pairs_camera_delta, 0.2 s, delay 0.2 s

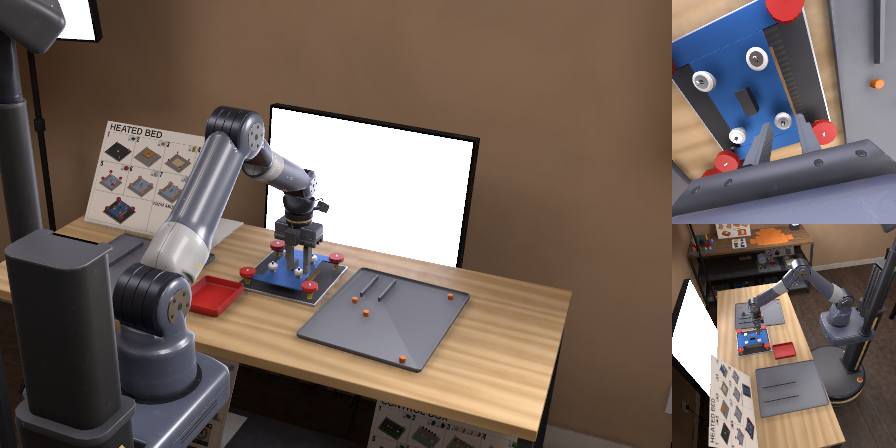R -93 106 1953, -3 91 42, 90 21 -39, 34. Base. Camera 976, 3 -91 -42

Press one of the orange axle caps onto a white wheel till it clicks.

position x=+60 y=-17 z=-37 rotation rx=-0.3 ry=+5.7 rz=+3.1 grip=-4
